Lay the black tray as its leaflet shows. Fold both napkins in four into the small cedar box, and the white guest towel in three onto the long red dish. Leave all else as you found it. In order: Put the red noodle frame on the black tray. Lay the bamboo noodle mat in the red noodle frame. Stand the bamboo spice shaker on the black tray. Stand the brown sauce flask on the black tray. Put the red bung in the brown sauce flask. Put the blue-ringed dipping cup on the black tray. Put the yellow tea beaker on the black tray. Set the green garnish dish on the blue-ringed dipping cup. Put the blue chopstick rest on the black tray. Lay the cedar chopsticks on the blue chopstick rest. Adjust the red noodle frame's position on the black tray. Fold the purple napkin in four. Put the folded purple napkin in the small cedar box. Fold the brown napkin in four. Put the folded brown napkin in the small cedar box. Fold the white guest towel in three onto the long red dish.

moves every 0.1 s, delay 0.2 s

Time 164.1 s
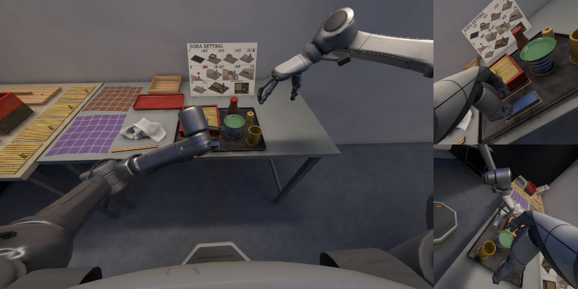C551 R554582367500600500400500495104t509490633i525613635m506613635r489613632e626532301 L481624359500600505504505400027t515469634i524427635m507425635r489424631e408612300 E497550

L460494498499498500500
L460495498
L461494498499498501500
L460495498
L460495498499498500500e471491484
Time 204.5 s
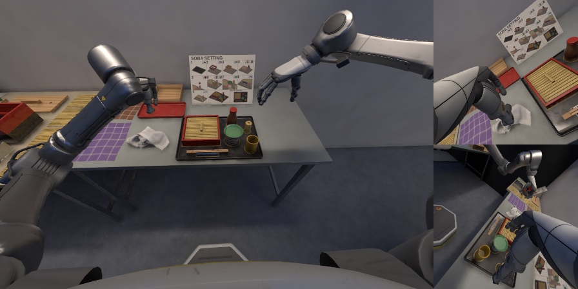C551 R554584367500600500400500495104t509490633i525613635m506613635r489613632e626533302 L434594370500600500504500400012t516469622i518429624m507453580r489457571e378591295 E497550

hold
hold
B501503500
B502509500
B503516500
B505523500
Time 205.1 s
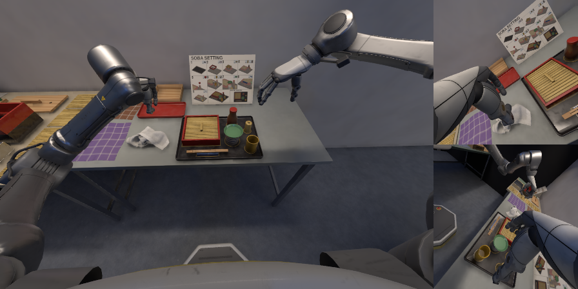C551 R554583367500600501400500495104t509490633i525613635m506613635r489613632e626532301 L434594370500600500504500400012t516469622i518429624m507453580r489457571e378591295 E497550

B506531500
B507537499
B509543499
B510549500
B511554500
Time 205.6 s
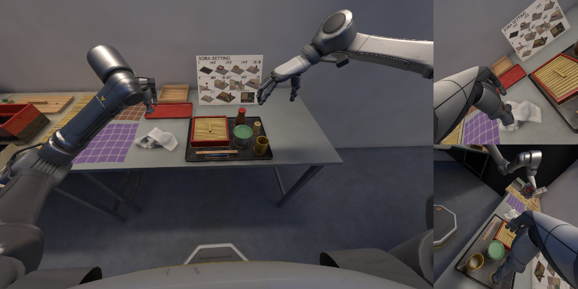C551 R553583367500600500400500495104t509490633i525613635m506613635r489613632e626532302 L434594370500600500504500400012t516469622i518429624m507453580r489457571e378591294 E497550

B512559500
B513562499
B513565499
B514568500
B514569500
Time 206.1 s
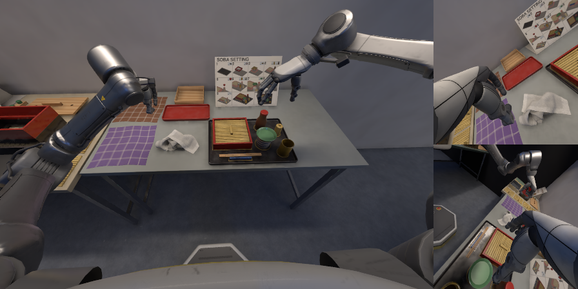C551 R554583367500600500400500495104t509490633i525613635m506613635r489613632e626532301 L434594370500600500504500400012t516469622i518429624m507453580r489457571e378591295 E497550

B514570499
B514570499
B515569500
B514566500
R500499499 B513564500
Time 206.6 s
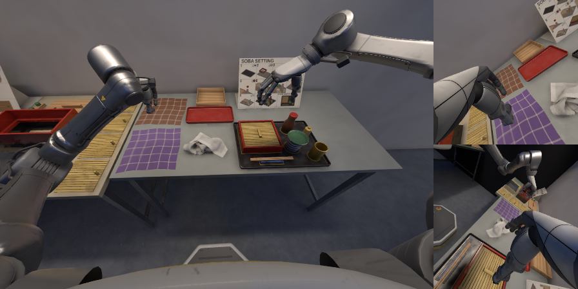C551 R554583367500600500400500495104t509490633i525613635m506613635r489613632e626532301 L434594370500600500504500400012t516469622i518429624m507453580r489457571e378591295 E497550

B512561499
L501498498 B512558499
B511553500
B510547500
B509542500
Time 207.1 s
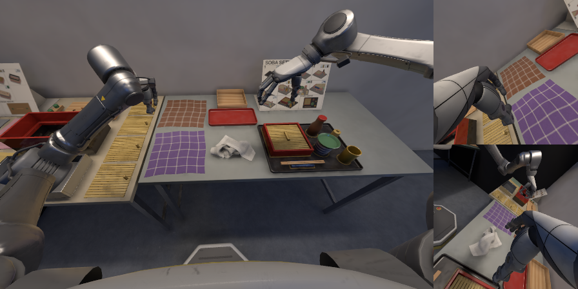C551 R554583367500600501400500495104t509490633i525613635m506613635r489613632e626532301 L435594370500600500504500400012t516469622i518429624m507453580r489457571e379591295 E497550

B507535500
B505528500
B504522499
B503515500
hold
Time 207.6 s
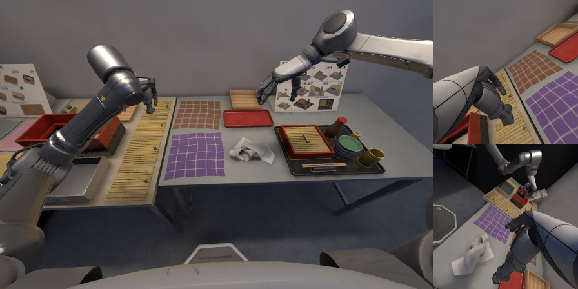C551 R554583367501600500400501495104t509490633i525613635m506613635r489613632e627532301 L435594370501600500504500400012t516469622i518429624m507453580r489457571e379591294 E497550

hold
hold
hold
hold
hold
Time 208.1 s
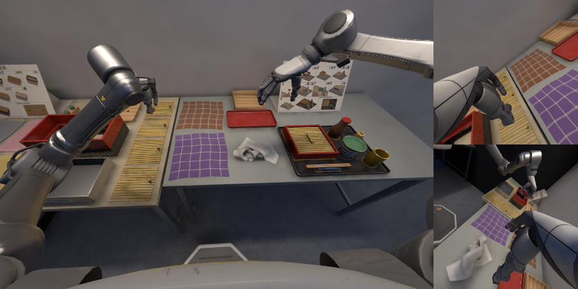C551 R554583367500600500400500495104t509490633i525613635m506613635r489613632e626532301 L434594370500600500504500400012t516469622i518429624m507453580r489457571e378591295 E497550

hold
R496499499501500501500
R489498501502500504500
R480497503502501507500
R470496505503502509500e493505509
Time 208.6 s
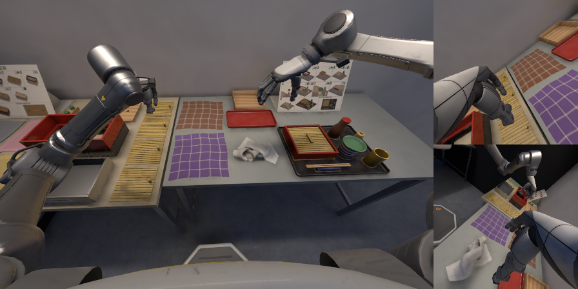C551 R553583367500600501400500495104t509490633i525613635m506613635r489613632e626533301 L435594370500600500504500400012t516469622i518429624m507453580r489457571e378591295 E497550

R461494506504503512500e492503509
R454491507505504515500e491508511
R450489509506506517500e490510512
R447486511505509519500e490511512
R446484512503511521500e489514513
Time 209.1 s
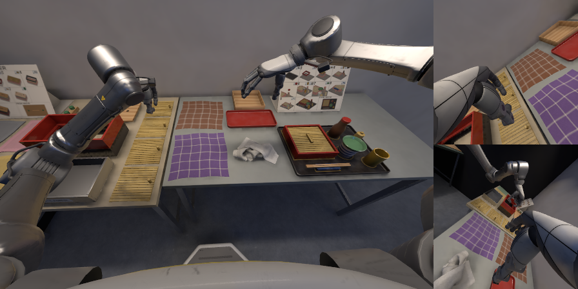C551 R535581371481598507402481498104t509490633i525613635m506613635r489613632e623535305 L435594370500600500504500400012t516469622i518429624m507453580r489457571e378591295 E497550

R447483514502514521500e487515514
R450485516500517520500e485517515
R455487516498519519500e486519514
R460492516495522518500e484521514
R467499516493524515500
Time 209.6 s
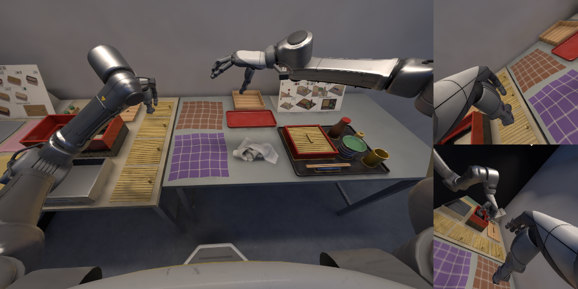C551 R505572380451585518417448519104t509490633i525613635m506613635r489613632e617540312 L435594370500600500504500400012t516469622i518429624m507453580r489457571e378591295 E497550

R473509514490525511500e483522514
R479517511488525507500e481522514
R486528506486525503500e480522513
R492535500485525499500e480521512
R496540494484523495500e480518511
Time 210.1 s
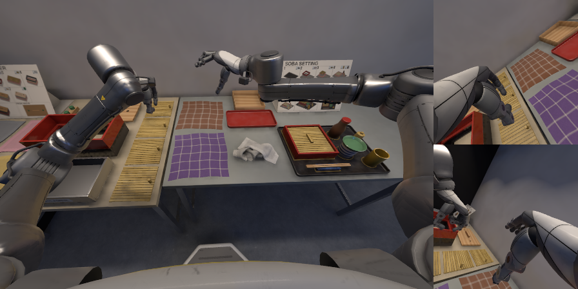C551 R488574389442577528447439559104t509490633i525613635m506613635r489613632e608549319 L435594370500600500504500400012t516469622i518429624m507453580r489457571e379591295 E497550

R501544488483521492500e480517510
R504542482484520490500e481513509
R507541476485517487500e482512508
R510538473486515485500e483511507
R512533472487512485500e483511506
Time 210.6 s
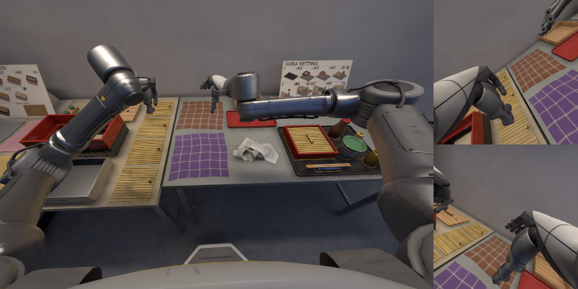C551 R487597385461589523475465590104t509490633i525613635m506613635r489613632e599558324 L435594370500600500504500400012t516469622i518429624m507453580r489457571e379591295 E497550

R512528472488510486500e483509506
R511523473490508487500e486507505
R511518476492506488500e488506504
R509512480493504489500e491505503
R507508485495502492500
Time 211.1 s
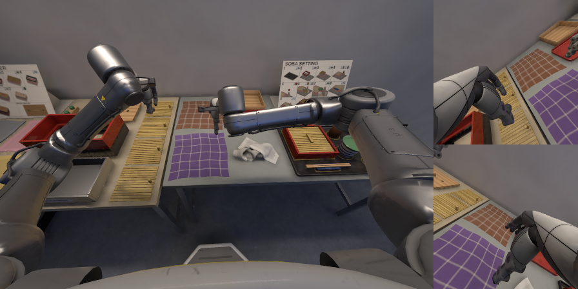C551 R494614370487599508491491599104t509490633i525613635m506613635r489613632e592564326 L435594370500600500504500400012t516469622i518429624m507453580r489457571e379591295 E497550

R505505490497501495500
R503502494
hold
hold
hold
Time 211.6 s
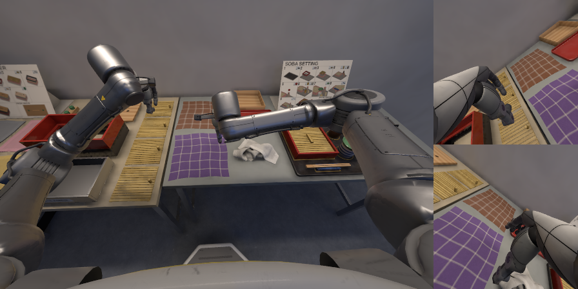C551 R498619363499600500494500600104t509490633i525613635m506613635r489613632e589565327 L435594370500600500504500400012t516469622i518429624m507453580r489457571e379591295 E497550

hold
hold
R502499500
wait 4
Lt499504505i500493506m499500507r500501502
Lt496517511i498479511m498493528r500501519
Lt494531511i504468510m497465548r499483546
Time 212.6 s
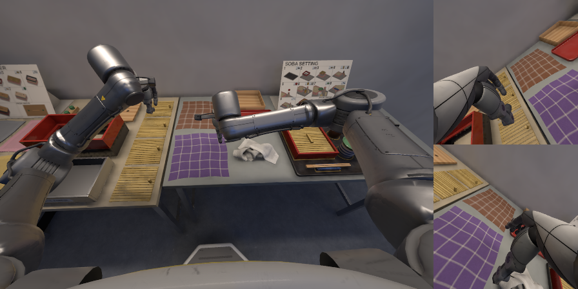C551 R498619364500600500494500600104t509490633i525613635m506613635r489613632e589565327 L435594370500600500504500400012t516469622i518429624m507453580r489457571e379591295 E497550

Lt494534505i507471504m497442544r498449554
Li506485500m501452522r500436535
Li504493498m504472503r501451510
Li502497499m503487499r501480499
Lt500501500m501492500r500491499
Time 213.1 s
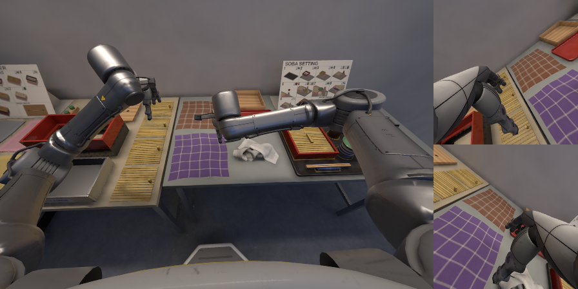C551 R498619364500600500494500600104t509490633i525613635m506613635r489613632e589565327 L435594370500600500504500400095t509507634i523390636m504400636r487411632e379591295 E497550

Lt500501500r500496500
Rt501505501i500497501m500498500r500498500 L501500498t501496501i500505501m500504501r500503500
R501502499t501509501i500493501m500494500r500495500 L503505497t501492501i500508501m500508500r500508500
R501506499t502511501i500490500m500491500r500492500 L506511496t502490500i500510500m500510500r500511500
R501511499t502510500i500490499m500490500r500491500 L509518495t502490500i500510500m500510500r500510500
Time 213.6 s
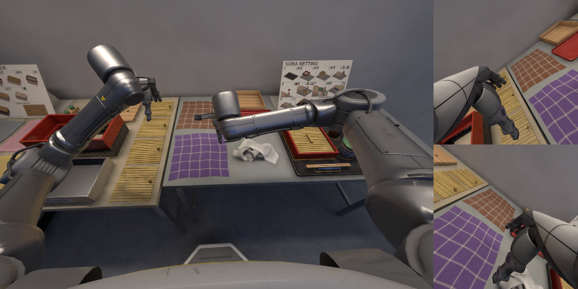C551 R498619364500600500494500600104t509491633i525612635m506613635r489612632e589565327 L435594370500600500504500400104t509509633i525389635m506388635r488388631e379591295 E497550

R500514499t502510500i500491499m500490500r500490500 L512524494t502491500i500510500m500510500r500510500
R500516499t502510500i500491500m500490500r500490500 L514529493t502491500i500510500m500511500r500510500
R501518498t501506500m500490500r500489500 L515531492500499500500t500499500i500501500m501500500r500505500
R501519498500501500500t501504500i500494500m500495500r500496500 L516533491t500494500i500503500m500501500r500505500
R501519499i500496500m500495500r500496500 L516533491t500499500i500503500m500503500r500502500
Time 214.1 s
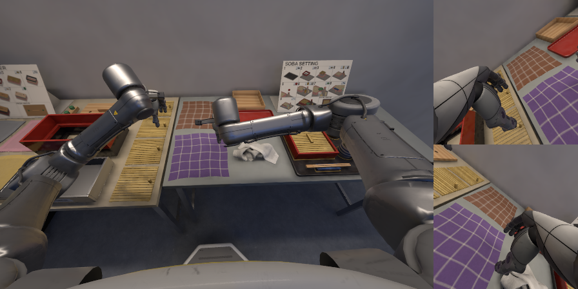C551 R498625364500600500494500600071t512509634i525595635m506597635r489598632e589570326 L440605368500600500504500400070t511493634i525406635m506406635r488406631e381598292 E497550

R500519499t500504500m500499500r500497500 L516533492t501496500i500505500r500502500
R500519499t500501500m500499500r500499500e497510498 L515533492t500501500i499500500m500501500r500501500
R501519499m500499500r500499500e498508498 L514533492t500495500i500502500m500501500
R501519499 L512534492500499500500t500499500i500501500m500502500
R500518498 L511535494t500499500m500501500
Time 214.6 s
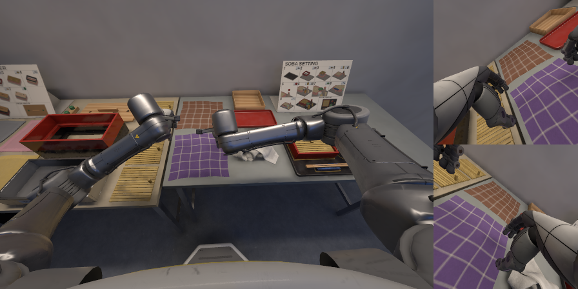C551 R498636364500600500495500600059t513514634i525589635m506590635r489590632e588576325 L448624364500600500505500400063t512489634i525410636m507409635r489410631e386609287 E497550

R500518498500500500500 L509535495t500494500i500504500m500503500
R501517499 L505533496t500499500i500500499m500501500e503511489
R501515499 L503529497t500501500i500499500e501509491
R501512499 L502523497
R500508499 L501516498501500500500
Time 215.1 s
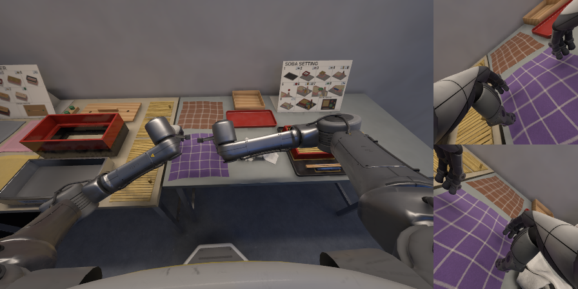C551 R498647363500600500495500600059t512513634i525589635m506589635r489590632e587583323 L453643361500600499506499400056t513484634i525413635m506411635r489411631e389618280 E497550

R500503499 L501508498
hold
hold
hold
hold
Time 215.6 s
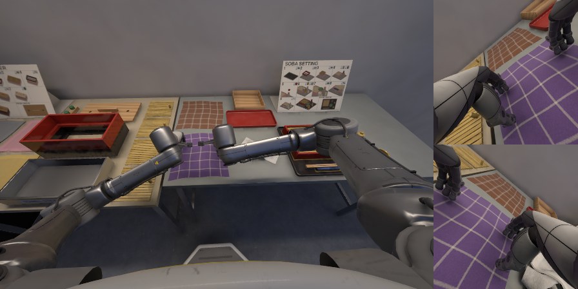C551 R498651363500600500495500600059t512513634i525589635m506589635r489590632e587585322 L453651361500600500506500400059t512487634i525411636m506411635r489411631e390620277 E497550

hold
hold
L501499500
hold
L501499499
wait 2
R500500499 L500500499
R500502499 L500501499
R500504499 L500503499
R500505500 L500505499
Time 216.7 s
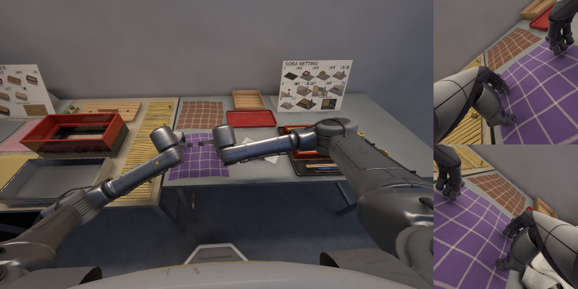C551 R498651364500600500495500600059t512513634i525589635m506589635r489590632e587585322 L454651361500600500506500400059t512487634i525411635m506411635r489411631e390620277 E497550

R500506500 L500506499
R500506499 L500506499
R501504499 L500505499
R501503499 L500503499
hold
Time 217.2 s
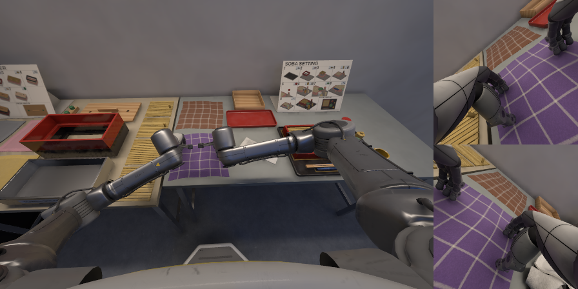C551 R498654364500600500495500600059t512513634i525589635m506589635r489590632e586587322 L453654361500600500506500400059t512487634i525411636m506411635r489411631e390621276 E497550

L500499499
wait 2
R500500499 L500500499
R500501499 L500501499
R501503499 L501503499
R501504499 L501503499
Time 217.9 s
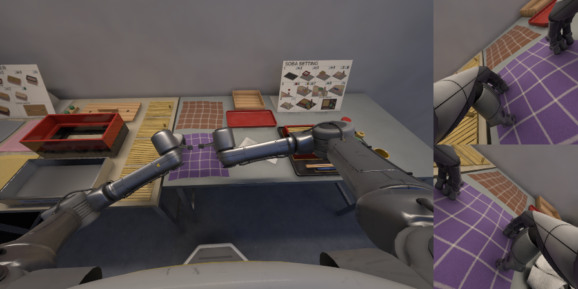C551 R498655364500600500495500600059t512513634i525589635m506589635r489590632e586588321 L453655361500600500506500400059t512487634i525411636m506411635r489411631e390622276 E497550

R501504499 L500504499
R501504499 L500504499
hold
Rm500500501
Lt500501500
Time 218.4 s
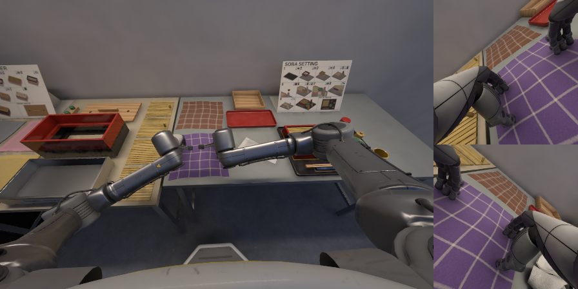C551 R498656365500600500495500600059t512513634i525589635m506589635r489590632e586589322 L453656361500600501506501400059t512487634i525411635m506411635r489411631e390622276 E497550

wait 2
Rt501504500i500496500m500497500r500497500 Lt501497500i500503500m500503500r500503500
R500503498t501505500i500495500m500495500r500495500 Lt501495500i500505500m500505500r500505500
Ri500495500r500495500 L500503499r500505500
Rt501505500i500495500m500496500r500495500 Li500505500m500505500r500505500
Ri500495500m500496500r500495500 Lt501495500i500505500m500505500r500505500
R501502499t501504500i500495500m500496500r500494500 Li500505500r500505500
Rt501504500i500495500m500496500r500494500 Lt501495500i500505500m500504500r500505500
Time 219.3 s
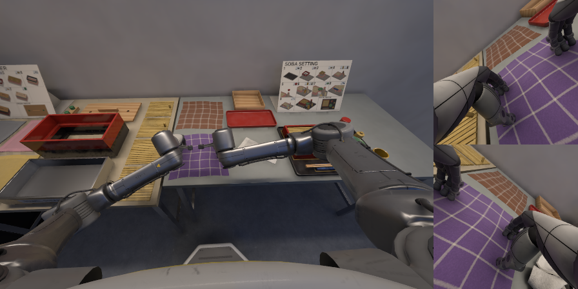C551 R498656364500600500495500600051t513516634i525584635m506584635r489584632e586589322 L453656361500600501506501400053t513485634i525415635m506417635r489416631e390622276 E497550

Ri500496500m500496500r500494500 Lt501495500i500505500m500504500r500505500
Rt501504500i500496500m500496500r500494500 Lt501495500i500505500m500504500r500505500
R500503498i500496500m500496500r499494500 Lt501495500i500505500m500504500r500505500
Rt501504500i500496500m500496500r499494500 Lt501494500i500505500m500504500r500505500
Ri500496500m500496500r500494500 Li500505500m500504500r500505500
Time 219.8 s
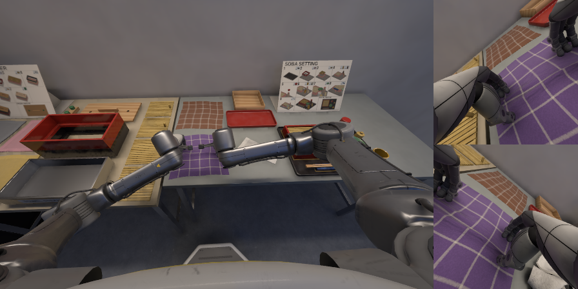C551 R498656364500600500495500600041t514521634i525579635m506577635r489574632e586588322 L453656361500600501505501400043t513482634i525421635m506424635r489425631e390622276 E497550

R500502499t501504500i500496500m500496500r500494500 L500503499t501494500i500505500m500504500r500505500
Ri500496500m500496500r500494500 Lt501493500i500505500m500504500r500505500
Rt501504500i500496500m500496500r500494500 Lt501493500i500505500m500504500r500505500
Rt501504500i500496500m500496500r500494500 Lt501492500i500505500m500504500r500505500
Ri500496500m500496500r500494499 L500503499t501492499i500505500m500504500r500505500
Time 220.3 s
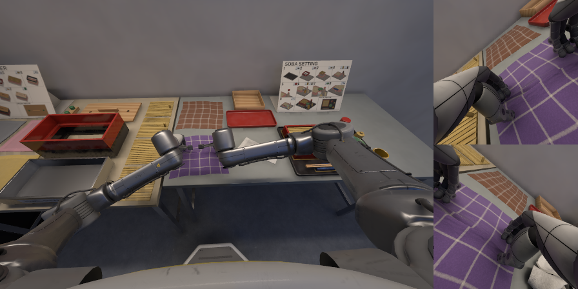C551 R498656364500600500495500600030t514525634i525573635m506571635r488564632e586588322 L453656361500600500505500400033t514478635i525429635m506430635r489433631e390622276 E497550

R501503499t501504500i500496500m500496500r500494499 Lt502491499i500505500m500504500r500506500
Ri500496500m500496500r500494500 Lt501491499i500505500m500504500r500506500
Rt501504500i500496500m500496500 Li500505500m500505500r500506500
R500502498t501505500i500496500m500496500r500497500 Lt501496500i500505500m500505500r500506500
Ri500496500m500496500 Lt501496500i500505500m500505500r500505500
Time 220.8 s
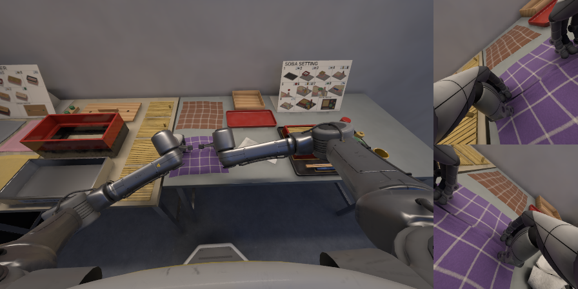C551 R498656364500600500495500600020t515529634i525567635m506564635r488554631e586588322 L453656361500600500505500400015t515468634i525437635m506437635r489442632e390622276 E497550

Rt501505500i500496500m500496500 Lt501495500i500505500m500505500
Rt501505500i500496500m500496500 Lt501495500i500505500m500505500
Rt501505500i500496500m500496500 Lt501495500i500505499m500505500
Rt501505500i500496500m500496500 Lt501494500i500504499m500505500
Rt501505500i500496500m500496500 Lt501494500
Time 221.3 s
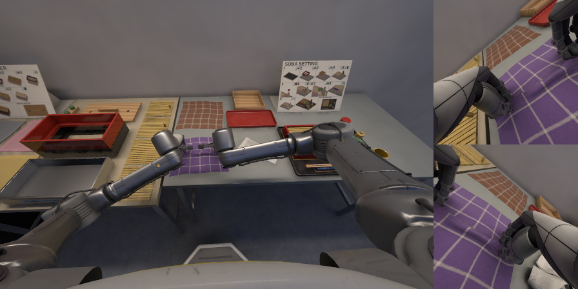C551 R498656364500600500495500600008t516535634i525561635m506558635r488552631e586588322 L453656361500600501505501400002t516463634i525445636m506445635r489449632e390622276 E497550

Rt501505500i500495500m500496500 L500504499t501490497i498505498m500503498
Rt501504500i500495500m500496500 Lt502481494i497511496m500506497
R501502499t500501500i500494499 L500504499t503474490i496515494m499508496
Rt501511497i498494498m500497499 L500503499t503475491
Rt502520493i497490496m500495497 Lt503474491m499509496
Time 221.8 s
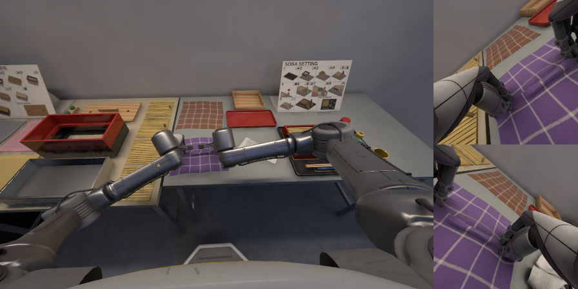C551 R498656364500600500495500600001t516538635i526556636m506554636r488552631e586588322 L453656361500600500505500400000t516462635i525446636m507446636r489449632e390622276 E497550

Rt503527490i496488495m499493496 Lt503474491
Rt503527490i497488495 Lt503474491
Rt503526490 Lt503474490
Rt503526490 Lt503474490
R501503500t503526490 Lt503474490
